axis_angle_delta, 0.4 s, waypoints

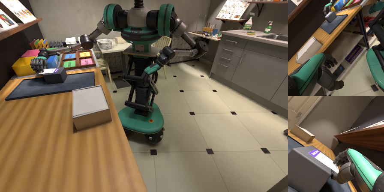R 492 -550 901, 55 41 -73, 58 44 69, 27, tips 15 26 124, 21 67 126, 4 68 126, -13 69 122, -27 71 109. L 320 180 865, 1 0 -100, -43 90 0, 57, tips 15 -11 125, 21 -83 125, 4 -83 125, -12 -84 122, -27 -83 111. Base. Camera 1075 406 1291, -78 -27 -57, -33 94 0

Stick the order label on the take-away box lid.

right position: -0.1 0.0 0.2; gripper: 1.3; thumb: 0.0 0.8 0.0; index: 0.0 -0.9 0.0; middle: 0.0 -0.3 -0.1; ring: 0.0 -1.1 0.0; little: 0.0 -0.9 0.0
left position: 0.0 0.0 0.0; thumb: -0.1 0.0 0.0; index: 0.0 0.0 0.0; middle: 0.0 0.0 0.0; ring: 0.0 0.0 0.0; little: -0.1 -0.3 -0.1
base: 0.0 0.0 0.0
